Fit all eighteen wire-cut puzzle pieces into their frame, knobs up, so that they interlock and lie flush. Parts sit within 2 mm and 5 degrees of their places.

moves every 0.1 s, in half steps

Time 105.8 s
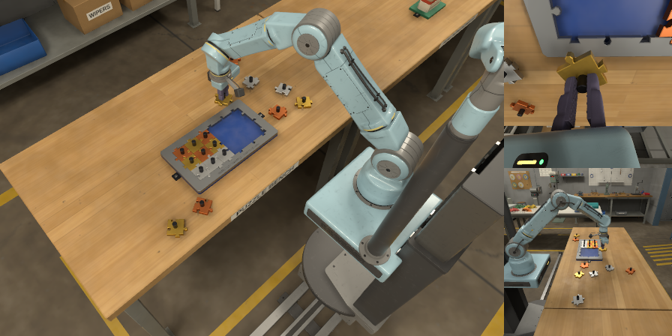C557 R477742477500600500447500415013e540653447

R519498432499448501500
R518498433499448501500
R519496435500448500500
R519496435500448500500
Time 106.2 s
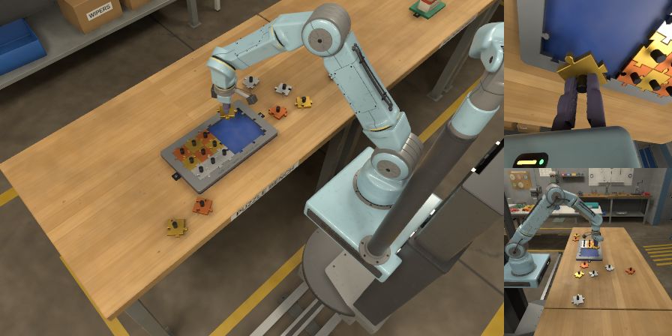C557 R481742462500600500485500401013e544646443

R519498435500448500500
R519500435500448500500
R519500432500446500500
R519502432500448500500
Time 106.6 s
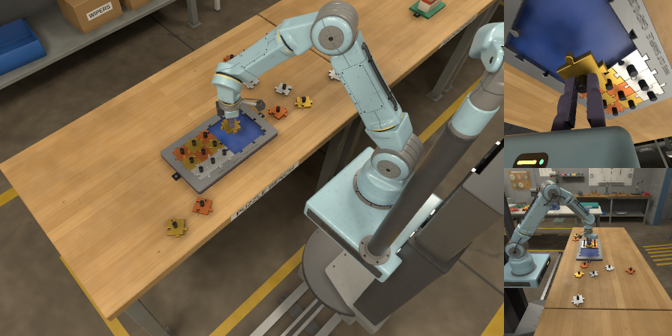C557 R486743448500600500525500403013e548642439

R518508436500454500500
R516520446499468499500
R511528460499482499500
R505528477500492500500
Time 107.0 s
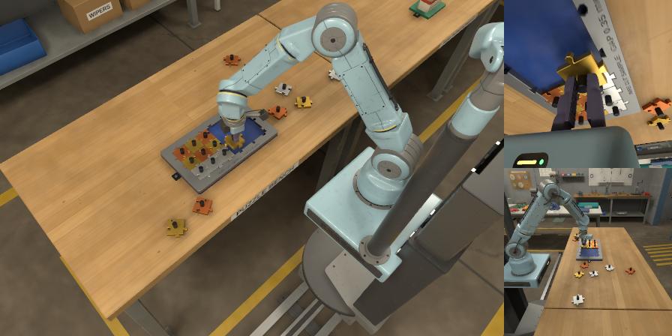C557 R489748437500600500545500411013e548641436

R503522491
hold
hold
hold
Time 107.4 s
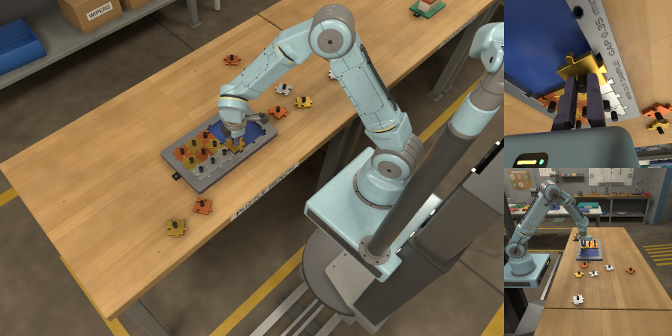C557 R489750437500600500545500411013e546642436

hold
R499500501
R501502504
R503506506
R503506506
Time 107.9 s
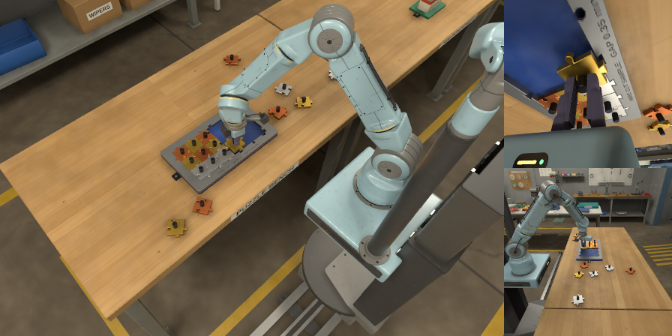C557 R489751437500600500545500411013e546643437

R501508501
R501510501
R500510500
R500510500
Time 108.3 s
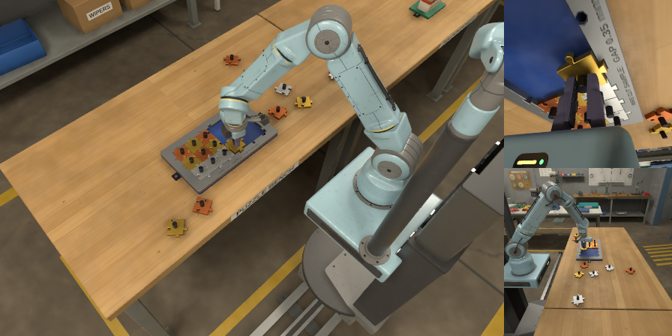C557 R489753438500600500545500411013e545644437

R500510500
R500510500
R500508500
R500506500
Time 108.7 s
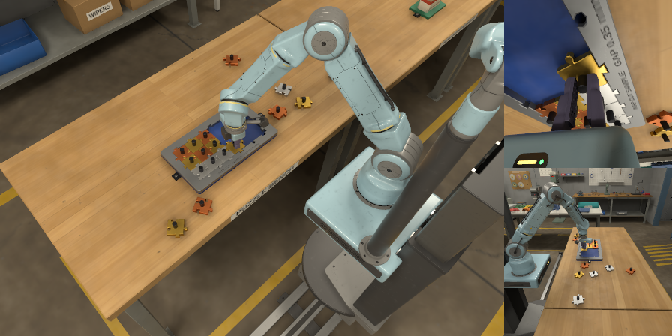C557 R489755438500600500545500411013e543645438

hold
hold
R500498500500500500500
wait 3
R500500500500500500513
hold
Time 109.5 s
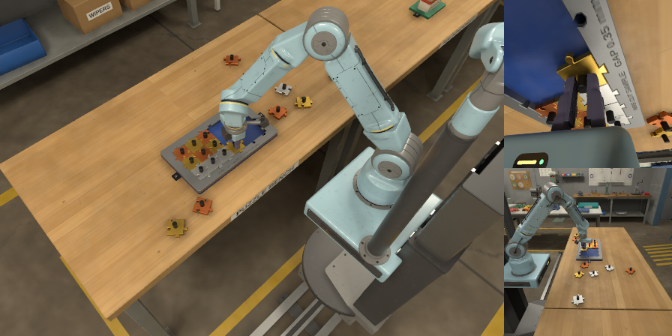C557 R489755438500600500545500411014e543645437

hold
hold
R500498500
R501488499
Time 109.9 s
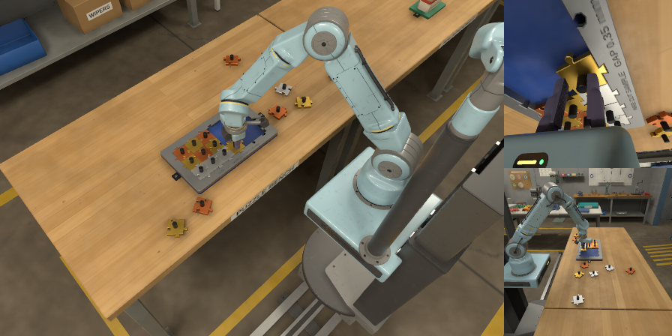C557 R489755438500600500545500411026e544645437

R504474499500502500500
R510458507500510500500
R520450520500518500500
R530458532500524500500
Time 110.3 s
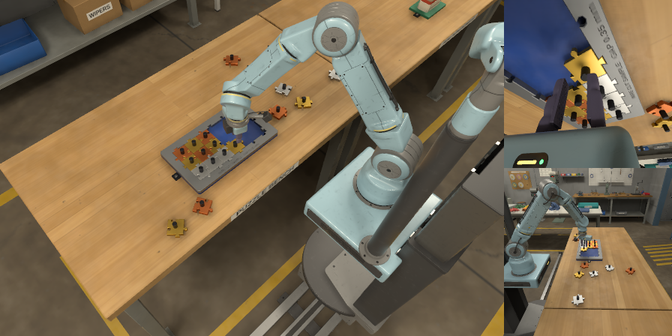C557 R492747439500600500538501408026e549640436

R539474543499528499500
R540488548499530499500
R542494549500532500500
R542498549500532500500
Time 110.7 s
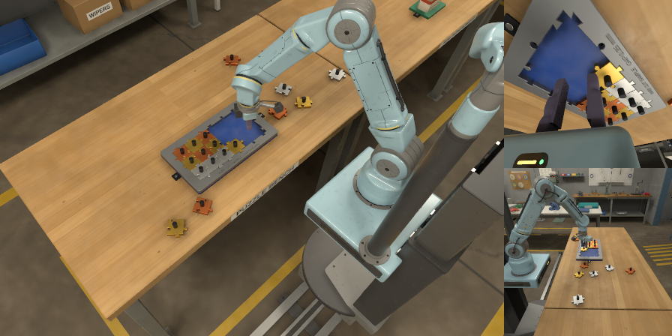C557 R500743449500600500517500401026e557636437

R542500549500532500500
R542500549500530500500
R543498548500530500500
R544500549501530499500
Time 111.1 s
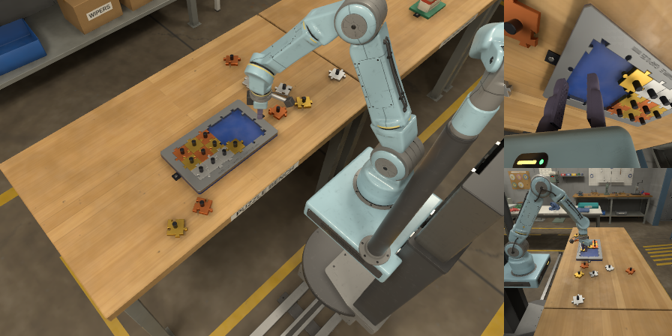C557 R509743460500600500492500400026e562634440

R540502548501530499500
R540504548500530500500
R541504546500528500500
R539508543500520500500
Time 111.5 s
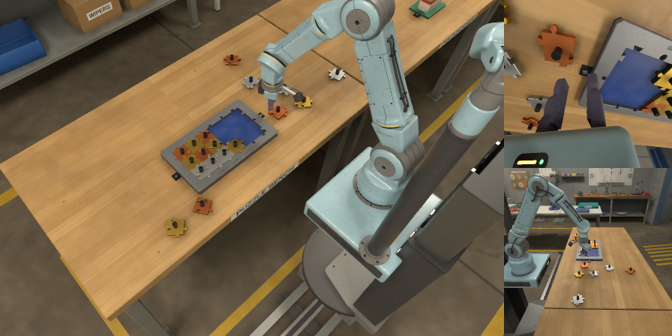C557 R519744471500600500470500405026e566634443

R533514538500512500500
R523516525
R511514511
R504508504
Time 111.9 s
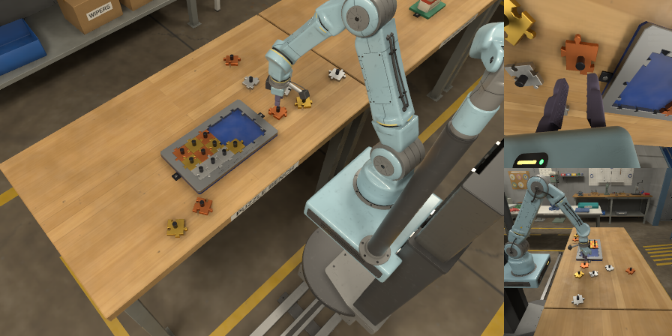C557 R524747476500600500465500406026e567635446

hold
R500500500
hold
hold
R499508499
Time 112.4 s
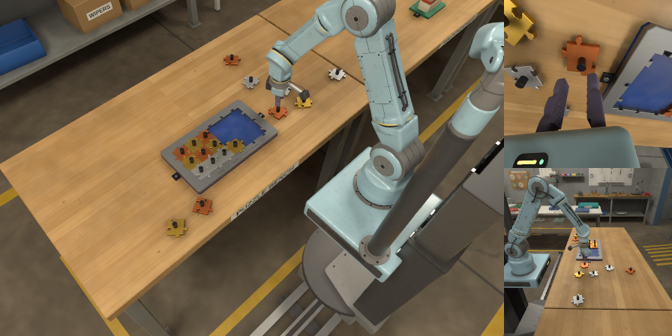C557 R524747477500600500465500406026e567635446

R500516497
R500526497
R501532499
R501534501
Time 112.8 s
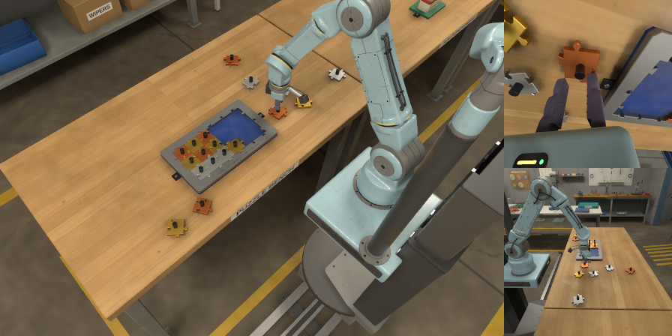C557 R524752476500600500465500406026e564637449

R501530501
R501524504
R501514504500500500474
hold
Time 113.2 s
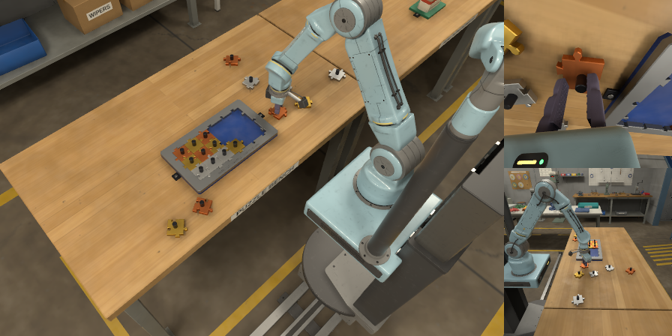C557 R524757477500600500465500406025e562640451

hold
hold
R500500500
hold
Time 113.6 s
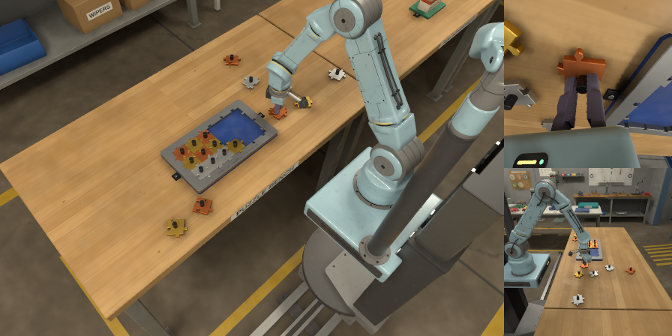C557 R524758477500600500465500406013e561640451

R500498500
R500484500
R497468500500498500500
R487448493500484500500
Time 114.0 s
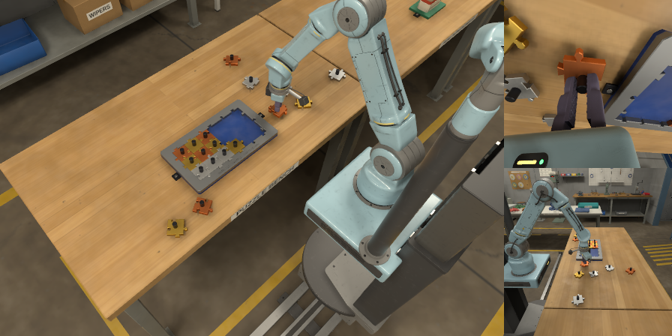C557 R524753477500600500467500405013e563638450

R476436485500468500500
R463444475500456500500
R453464468500450500500
R446480464500446500500
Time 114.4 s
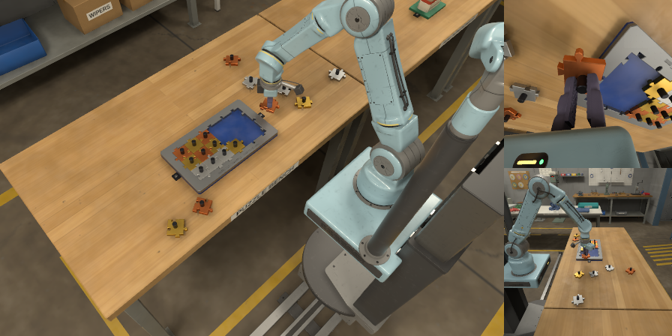C557 R515743471500600500501500400013e566635445

R444488460500444500500
R442494460499444501500
R444498462499446501500
R444500462501446501500
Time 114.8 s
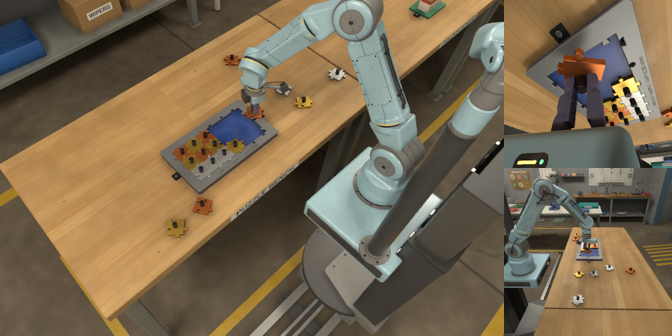C557 R503742462500600500543500410013e561637445

R443500461501446501500
R443500458500446500500
R444502460500446500500
R446506461499446501500
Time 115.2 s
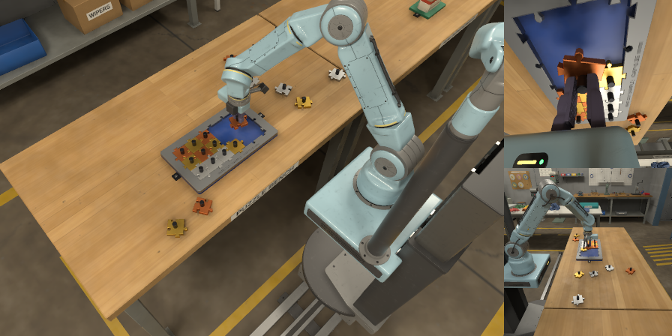C557 R490743453500600500576500435013e554641446

R447510465499452501500
R456522471500466500500
R467532476500478500500
R484530487
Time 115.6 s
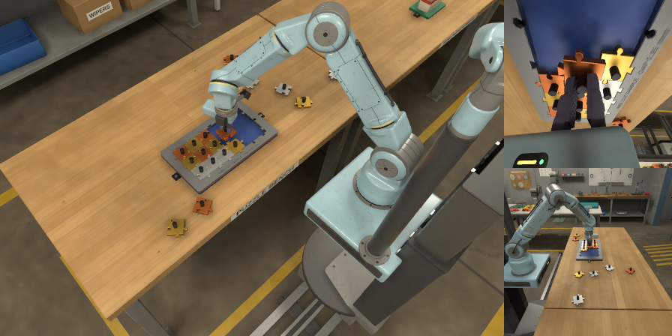C557 R482748447501600500589499455013e546647447

R496520496
R500508500
R500502500
hold
hold
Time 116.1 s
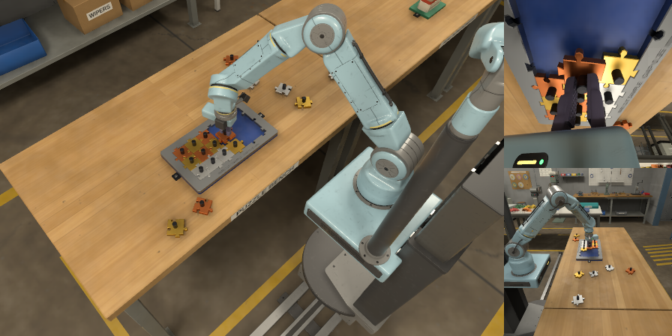C557 R482751447500600500589500455013e544649447

hold
R500502500
R500506500
R500508500
R500508500
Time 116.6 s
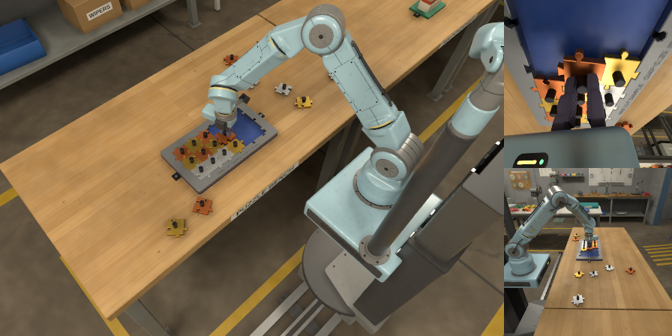C557 R481752447500600500589500454013e544649448

R500508500
R500508500
R500508500
R500510500
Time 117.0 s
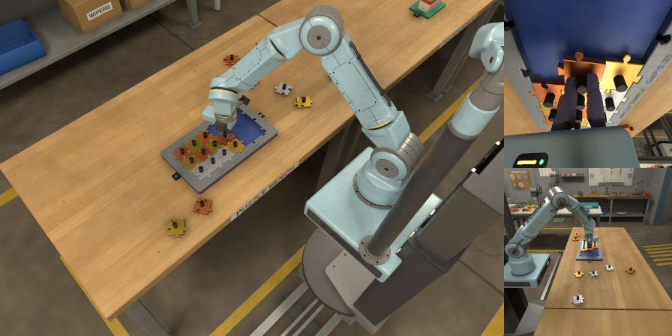C557 R481754447500600500589500454013e543651448

R501508499
R501506499
R500504500
hold
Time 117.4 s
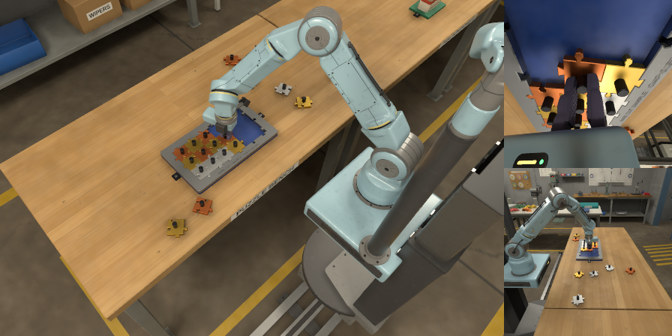C557 R482756447500600500589500454013e542651448

hold
R500498500500500500500
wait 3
R500500500500500500513
hold
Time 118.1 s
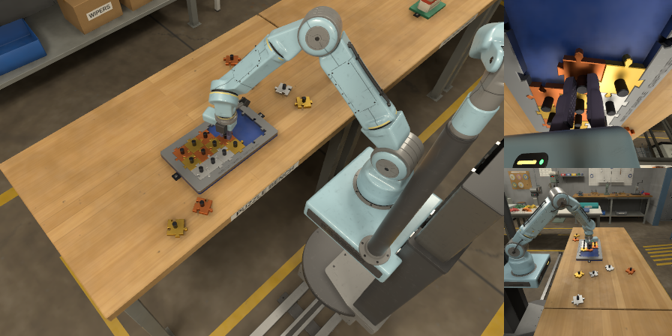C557 R482756447500600500589500454019e542651448

hold
hold
R500496500
R501484499
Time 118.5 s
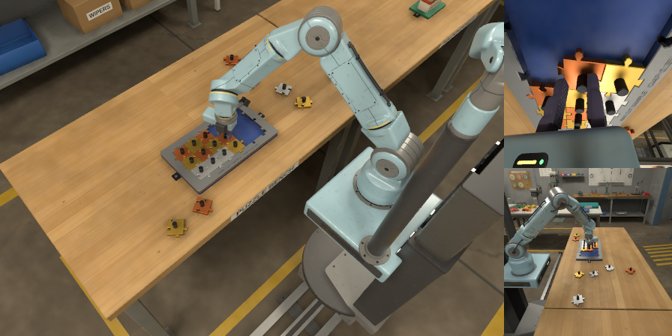C557 R482755447500600500589500454026e542651448

R500466492
R494448475
R483446452
R471462430
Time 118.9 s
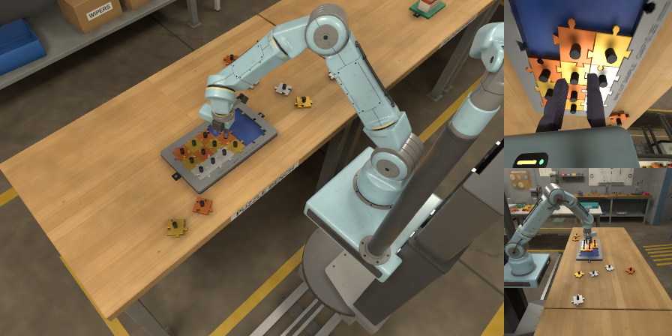C557 R479745439500600500589500454026e545646443

R464482417500502500500
R461494411
R461498408500502500500
R461500408
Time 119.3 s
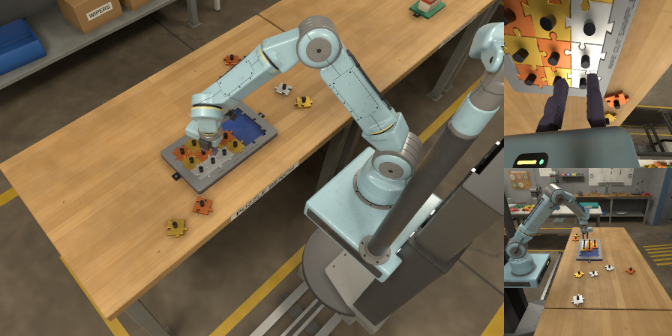C557 R471743420500600500588500453026e538647434

R461500408500502500500
R462502410500504500500
R464502411
R462502410
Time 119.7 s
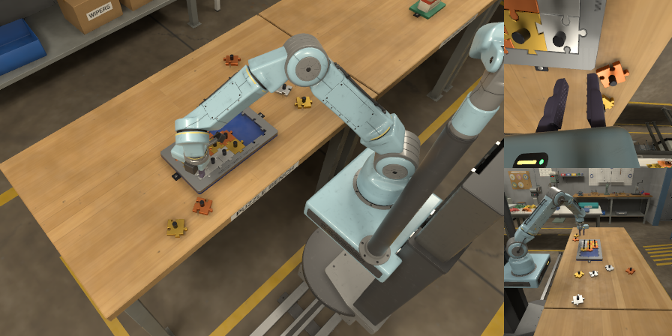C557 R463743400500600500587500452026e530652423

R462500410500502500500
R461500408
R462502410500502500500
R462504413499502501500
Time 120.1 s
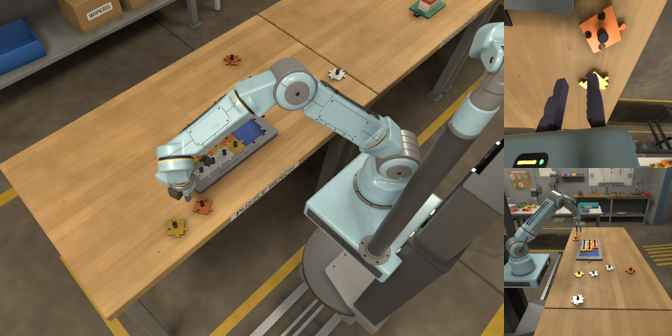C557 R454743380500600500587500450026e523659411

R465508421499502501500
R472512434
R480516452
R490516473
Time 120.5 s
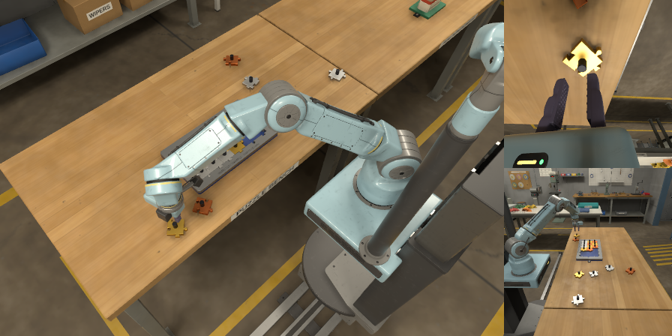C557 R449746367500600500586500450026e517666401

R494512489
R499506496
hold
hold
hold
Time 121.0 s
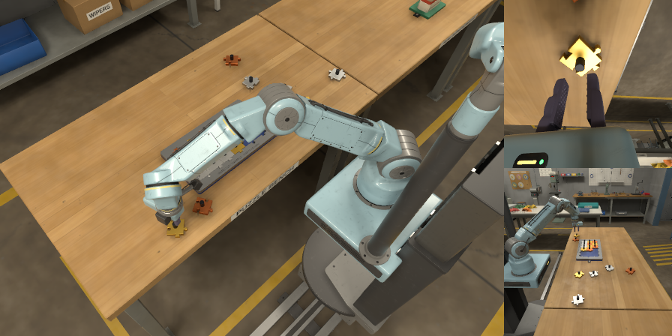C557 R449747366500600500586500450026e516668400

R501506501
R501514501
R501526501
R500532500
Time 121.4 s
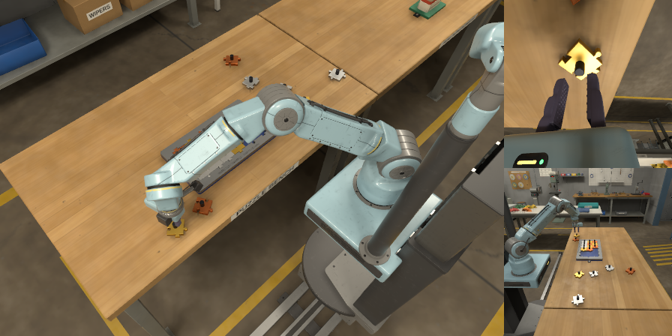C557 R449750366500600500587500450026e516669400

R499532501
R497530503
R496522504
R496512501500500500474
